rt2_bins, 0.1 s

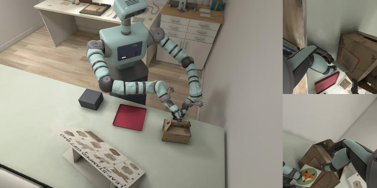R 674 39 127, 47 13 -87, 88 -4 47, 39, tips 12 14 104, 18 65 105, 3 65 105. L 635 76 49, 20 -97 12, -8 10 99, 14, tips 13 -26 104, 18 -52 105, 3 -53 105. Base. Camera 993 -359 872, -58 30 -76, 44 90 2

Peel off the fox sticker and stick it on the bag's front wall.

0 128 128 128 128 128 128 131 128 128 128 128 128 128 128 128 128 128 128 128 128 128 128 210 128 128 128 128 128 128 128 128 128 128 128 128
